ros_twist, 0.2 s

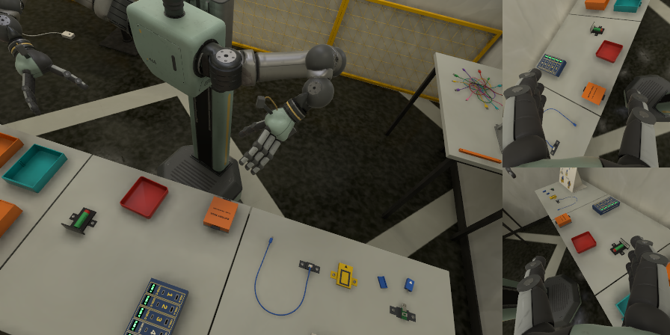R 470 -92 323, 13 86 -50, 98 -18 -6, 126, tips 0 -75 145, 23 74 147, 0 74 147, -23 74 147. L 288 469 356, 62 -40 -67, -72 -63 -29, 126, tips 0 76 145, 23 -74 147, 0 -74 147, -23 -74 147. Base. Camera 712 702 969, -51 -25 -82, -57 81 11

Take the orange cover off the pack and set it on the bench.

right_twist: {linear: {x: 0.001, y: 0.002, z: 0.000}, angular: {x: 0.01, y: 0.01, z: 0.00}}
right_gripper: {position: 0.126}
right_thumb: {thumb_x: 0.000, thumb_y: 0.000, thumb_z: 0.000}
right_index: {index_x: 0.000, index_y: 0.000, index_z: 0.000}
right_middle: {middle_x: 0.000, middle_y: 0.000, middle_z: 0.000}
right_ring: {ring_x: 0.000, ring_y: 0.000, ring_z: 0.000}
left_twist: {linear: {x: 0.001, y: 0.002, z: -0.001}, angular: {x: 0.00, y: 0.00, z: 0.00}}
left_gripper: {position: 0.126}
left_thumb: {thumb_x: 0.000, thumb_y: 0.000, thumb_z: 0.000}
left_index: {index_x: 0.000, index_y: 0.000, index_z: 0.000}
left_middle: {middle_x: 0.000, middle_y: 0.000, middle_z: 0.000}
left_ring: {ring_x: 0.000, ring_y: 0.000, ring_z: 0.000}
cmd_vel: {linear: {x: -0.035, y: 0.116}, angular: {z: 0.31}}
